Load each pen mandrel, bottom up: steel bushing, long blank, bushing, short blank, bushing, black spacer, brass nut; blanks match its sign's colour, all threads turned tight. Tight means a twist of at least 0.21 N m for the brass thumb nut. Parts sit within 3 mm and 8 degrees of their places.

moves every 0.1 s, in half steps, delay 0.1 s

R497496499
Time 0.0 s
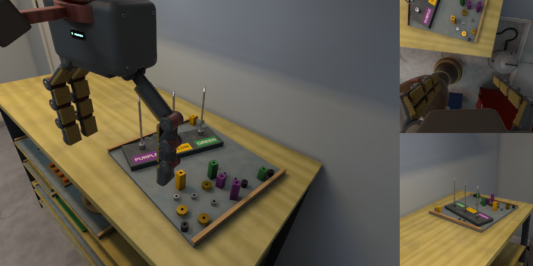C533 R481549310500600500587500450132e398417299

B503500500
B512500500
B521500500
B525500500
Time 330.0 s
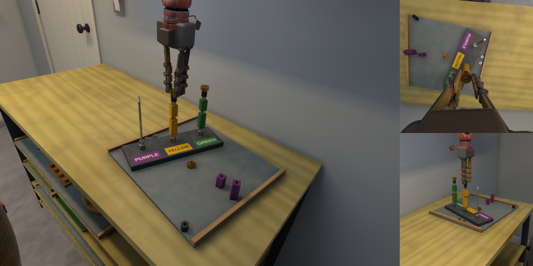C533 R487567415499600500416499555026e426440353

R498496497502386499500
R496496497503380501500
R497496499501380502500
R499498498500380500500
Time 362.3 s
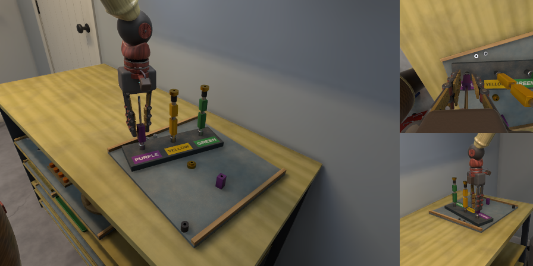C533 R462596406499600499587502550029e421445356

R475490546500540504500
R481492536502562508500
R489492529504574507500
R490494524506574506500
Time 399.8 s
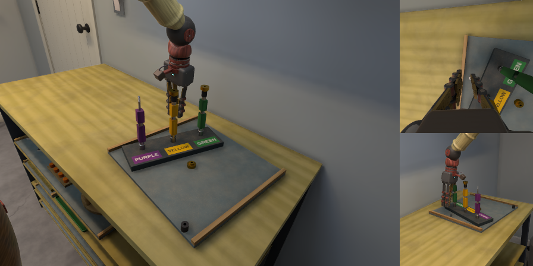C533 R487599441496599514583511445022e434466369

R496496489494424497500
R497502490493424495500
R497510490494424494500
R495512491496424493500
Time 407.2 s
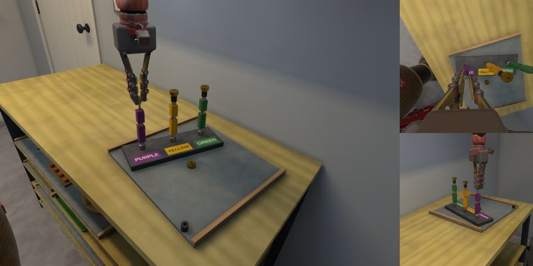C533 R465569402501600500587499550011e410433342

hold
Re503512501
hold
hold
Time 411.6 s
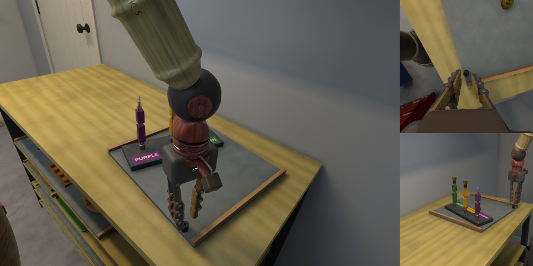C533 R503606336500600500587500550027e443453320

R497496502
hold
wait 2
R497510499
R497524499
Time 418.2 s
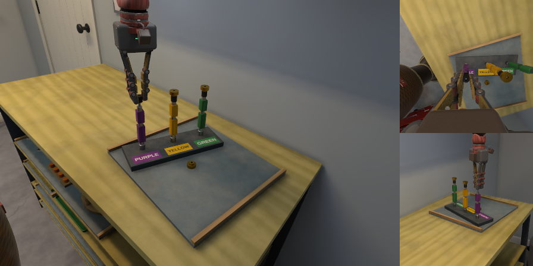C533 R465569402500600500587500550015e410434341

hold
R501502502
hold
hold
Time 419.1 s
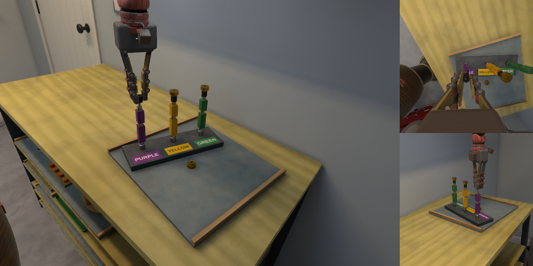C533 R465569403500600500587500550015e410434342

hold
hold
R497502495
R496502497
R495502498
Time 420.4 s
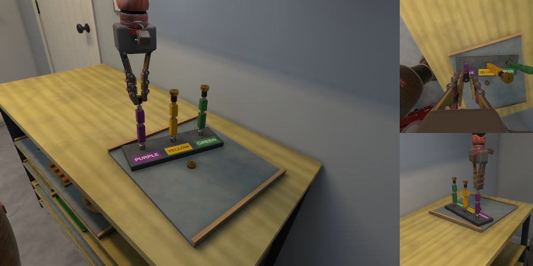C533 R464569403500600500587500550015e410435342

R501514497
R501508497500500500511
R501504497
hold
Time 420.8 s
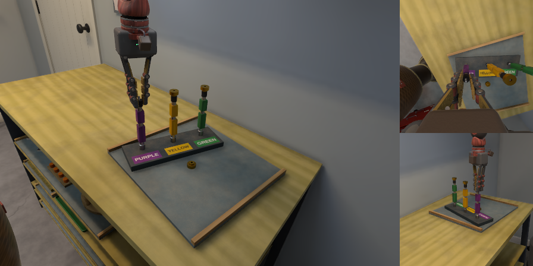C533 R465572403499600500587500550015e411436343

hold
hold
hold
hold
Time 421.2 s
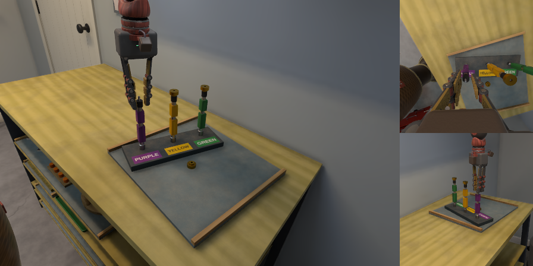C533 R465572402500600500587500550027e411436343

hold
R506494483
R517492468
R525490454
R531492449502500499510
R547510453504502500500
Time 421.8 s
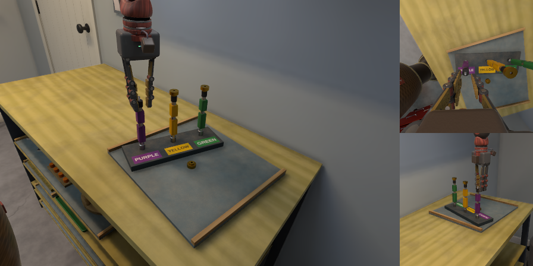C533 R468572397499600500587500550026e412435340

R562532463506506503500
R575552474510510506500
R582562482513512507500
R583568484516514505500
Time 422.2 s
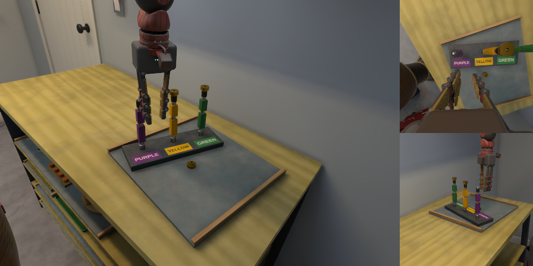C533 R479577390497600505588500547034e420439339

R578568484516514505500
R574564484515514503500
R567560488513512502500
R553554493
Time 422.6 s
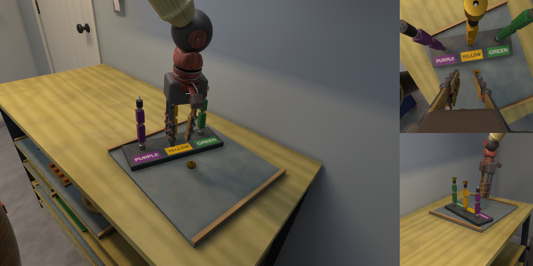C533 R496591387493599516592500538036e436450339

R537546497504504500500
R520532503
R508520502
hold
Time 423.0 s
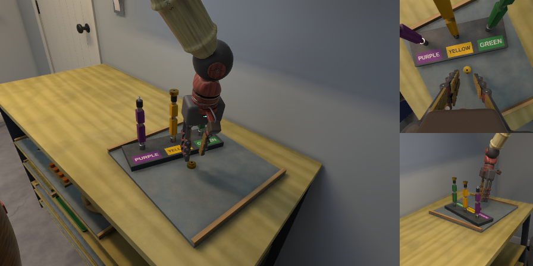C533 R505602387492598520594500535036e445459339

R497500499
hold
hold
hold
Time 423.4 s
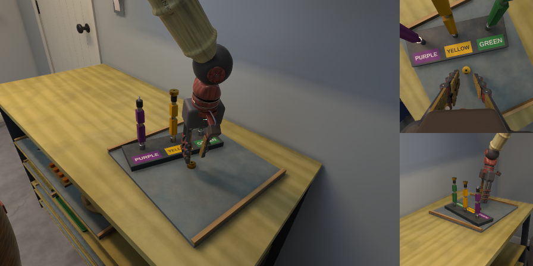C533 R506603387493598520594500535036e446460339

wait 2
R496494500
hold
R496496500
hold
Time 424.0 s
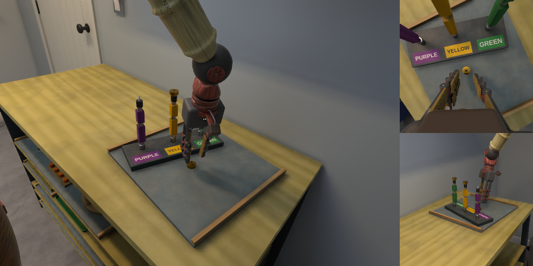C533 R505603387493598520594500535036e445460339

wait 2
R495514503
R495532507
R491544509
R496540509499500498485
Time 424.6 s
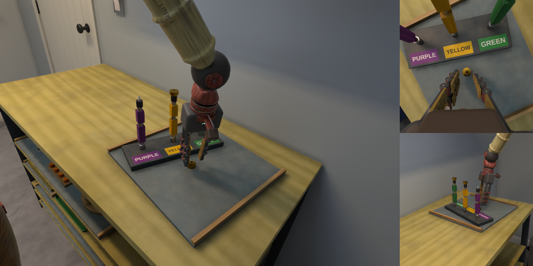C533 R505608388493598520594500535036e447463341

R494530506
R495516503
R496504500
hold
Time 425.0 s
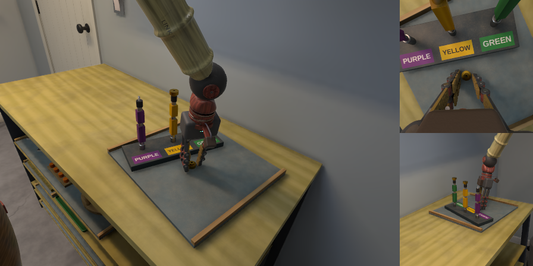C533 R505614390493598519594499535028e448467343

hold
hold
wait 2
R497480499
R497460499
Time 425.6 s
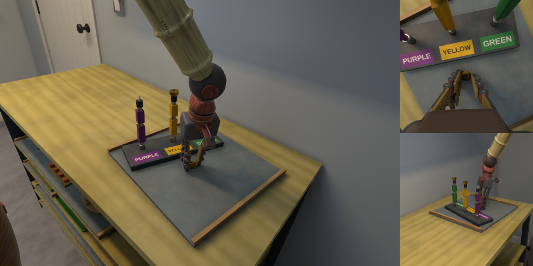C533 R505614390494598519594499535026e448467343

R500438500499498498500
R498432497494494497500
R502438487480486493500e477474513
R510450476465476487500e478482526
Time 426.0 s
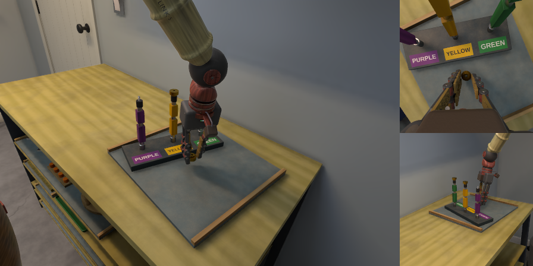C533 R504604389494598518593499536027e445461341

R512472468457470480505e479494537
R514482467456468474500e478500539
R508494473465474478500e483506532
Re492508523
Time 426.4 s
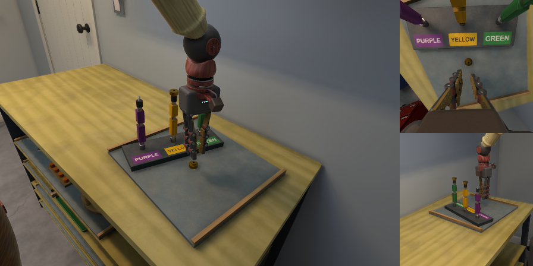C533 R507598384506600493585499553021e440457346

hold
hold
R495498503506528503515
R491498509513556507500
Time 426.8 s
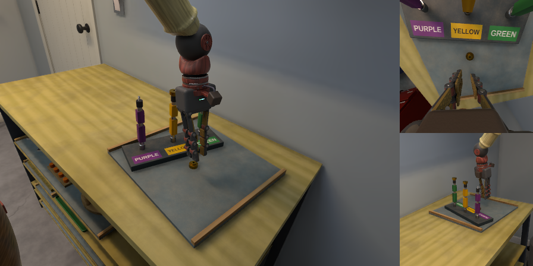C533 R508597382512598485581499558022e438457348

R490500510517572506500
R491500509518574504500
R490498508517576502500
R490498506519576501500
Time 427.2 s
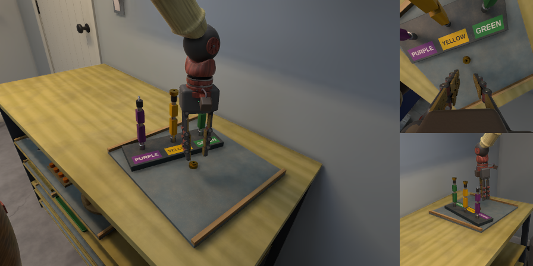C533 R506598384503600493598499517037e440458346

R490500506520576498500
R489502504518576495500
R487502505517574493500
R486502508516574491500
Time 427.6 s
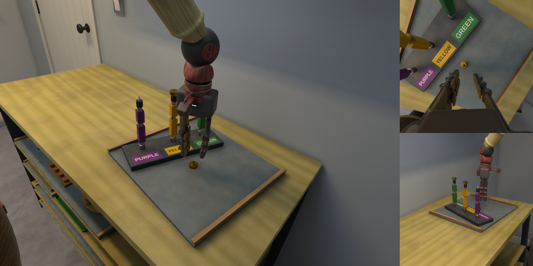C533 R505599385503600504593499464037e439456343

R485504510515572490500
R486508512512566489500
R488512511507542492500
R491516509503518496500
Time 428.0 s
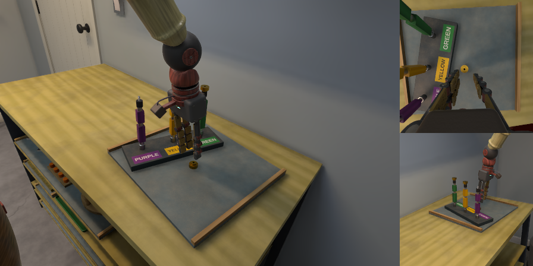C533 R503601387514598511564499424037e435454342

hold
R498502501
hold
hold
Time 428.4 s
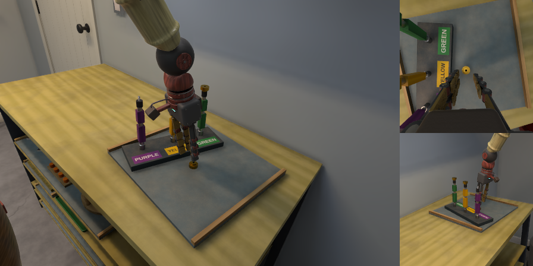C533 R502603389516598511558499419037e435455343

R498514501501504497500
R501532506503508496500
R504544507501508497500
R506540506501504497481
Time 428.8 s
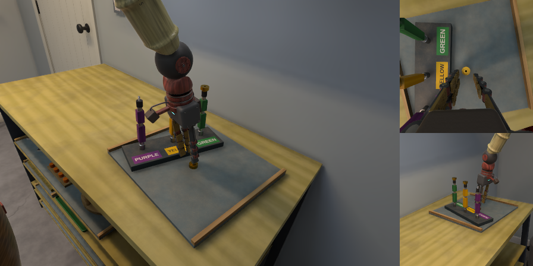C533 R502607389518598511556499417037e436457345

R502528503
R500516500
hold
hold
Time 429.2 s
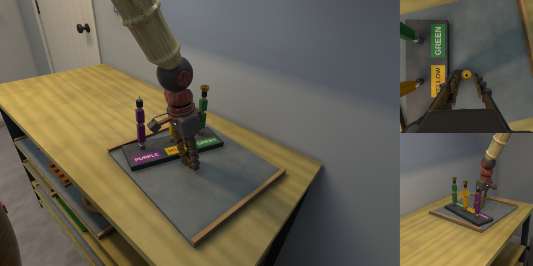C533 R504613391519598511554499416037e439462347

hold
hold
hold
hold
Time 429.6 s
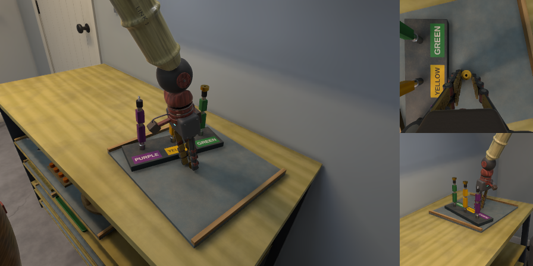C533 R503614390519598511554499416027e439462347

hold
hold
hold
hold
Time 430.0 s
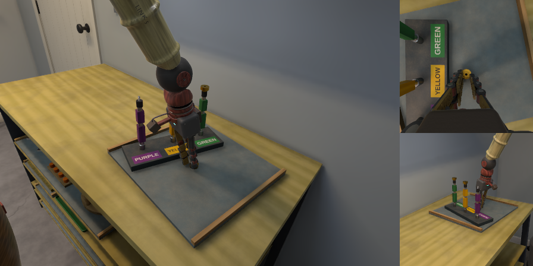C533 R504613390519598511554499416018e439462347

R497496499
hold
hold
hold
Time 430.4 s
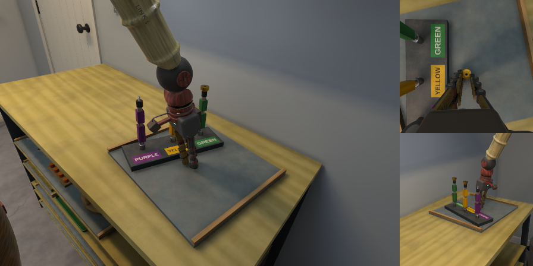C533 R503613390519598511554499416018e439462347

hold
hold
R497494499500500500519
hold
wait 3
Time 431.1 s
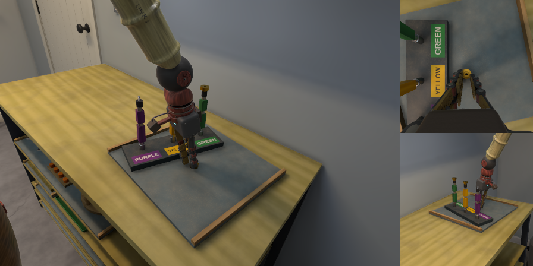C533 R503613390519598511554499416018e438462347

hold
hold
hold
hold
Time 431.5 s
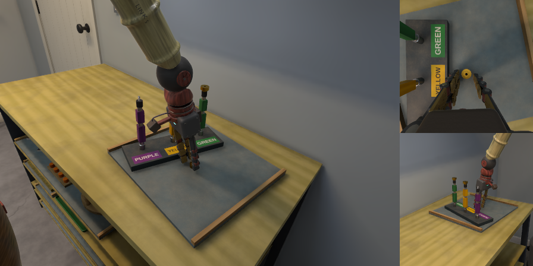C533 R503613390519598511554499416037e438462347

R499498498
R499500498498500501500
R503502501492496511500
R504502503487492518500
R504502503491494517500
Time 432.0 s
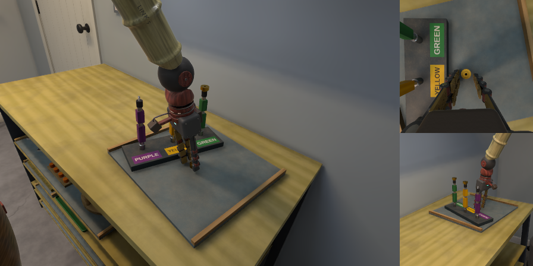C533 R504613390516598509555498417037e440463347

R498504501495498507500
hold
R495498498
hold
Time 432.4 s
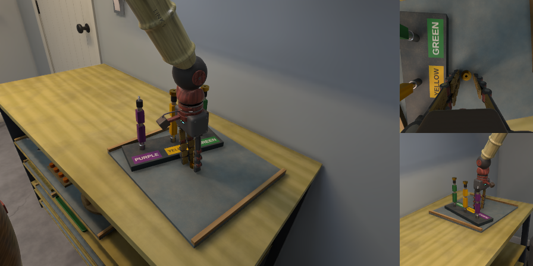C533 R505615391508600504557499418037e443465349

R499498498500500500485
hold
hold
hold
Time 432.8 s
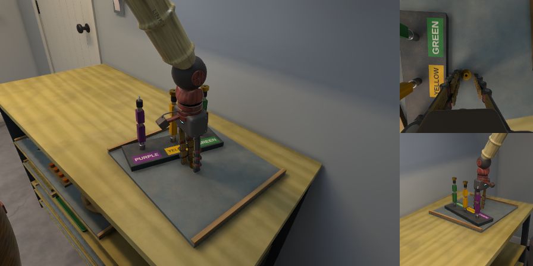C533 R504615390508600504557499418037e443466349

hold
hold
hold
R497496499500500500495
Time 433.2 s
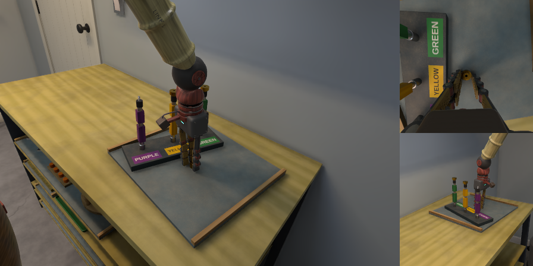C533 R504615390508600504557499418026e443466349

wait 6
R497480499
R499464498
R502456495497506504500
R503464489492512511500
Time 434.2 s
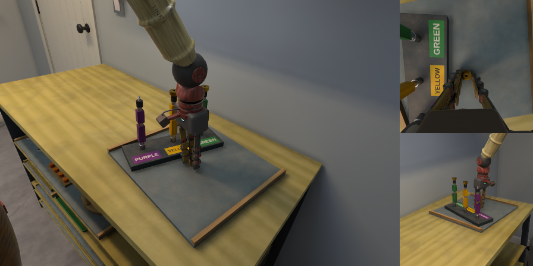C533 R505612391509600504557499418026e442464348

R509474488488520520500
R512482489487526526500
R511490487488528527500
R509492488490528526500
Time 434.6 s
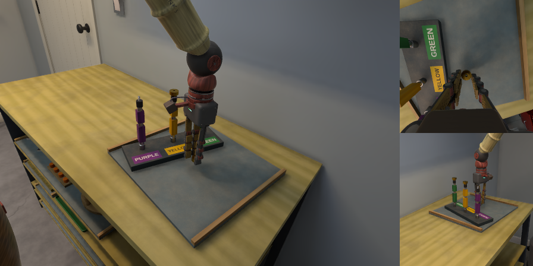C533 R506606388497600497547499412026e446465349

R508492489490528526500
R508492489490528526500
R508494489492526527500
R509496488495528528500
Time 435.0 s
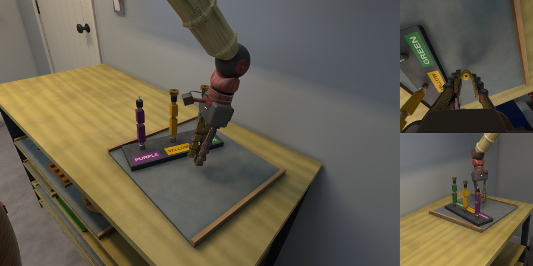C533 R509605386477597492529499404026e454472350

R509496488496528530500
R508496486498528529500
R507496487498528529500
R507494487499528528500
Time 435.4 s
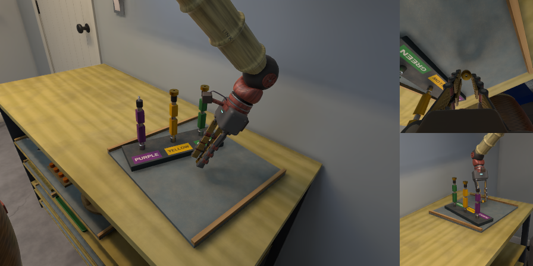C533 R511605384456590495510499400026e464484348

R507494487502528529500
R508496486502528529500
R507498484505528529500
R506498485507528528500
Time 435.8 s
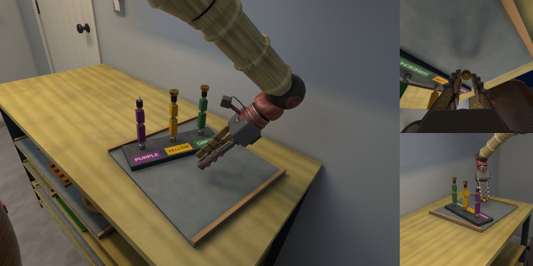C533 R514605381439579505490499400026e472495343

R506496485507528528500
R506496485508528527500
R506498483511528528500
R505498481511528528500
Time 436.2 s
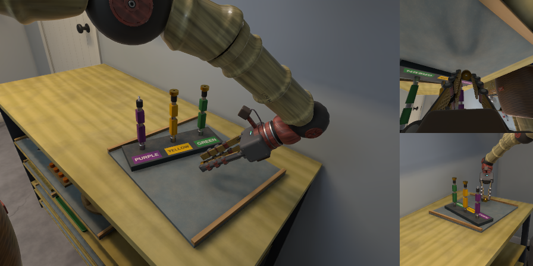C533 R516605379427565521471499404026e479508336

R505498481513528527500
R505496481514528524500
R504498479516528525500
R504500479516528525500
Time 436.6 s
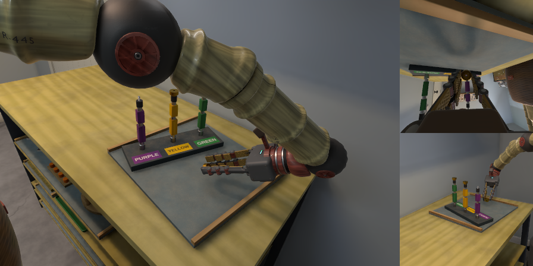C533 R518605375422548541453500412026e483518327

R505510476515526524500
R506516478512522518500
R503526485509514511500
R499530494
